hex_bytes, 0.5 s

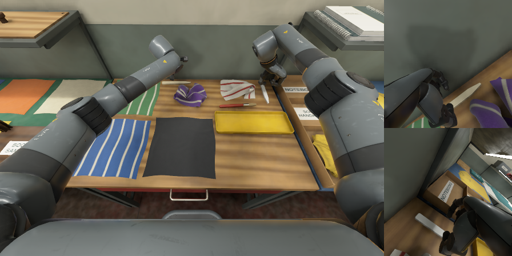R 380 466 589, 0 100 1, 100 0 -7, 18, tips 17 22 107, 26 70 109, 6 44 75, -13 40 67. L -96 460 663, 0 100 5, 0 5 -100, 18, tips 18 -22 107, 26 -69 108, 6 -44 75, -13 -40 66. Base. Head 0 55. Camera 1303, 0 82 58, 100 0 0

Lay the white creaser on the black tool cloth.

8067E880A800800800CF78008008008008008008008008008008008007E78C47FF800800800C1A8008008007F880480680080080080080080080A8007EF800800
